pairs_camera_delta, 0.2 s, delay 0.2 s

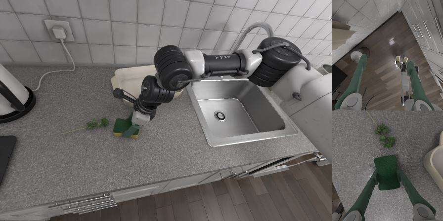R -149 67 601, -50 50 70, 5 -80 60, 48. L -295 466 1, -18 59 79, 53 -62 58, 124. Camera 1484, 18 -58 -79

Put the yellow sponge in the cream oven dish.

R: position x=+6 y=-34 z=-10 rotation rx=+0.1 ry=-0.1 rz=+0.1 grip=-2 | L: position x=+0 y=+0 z=+0
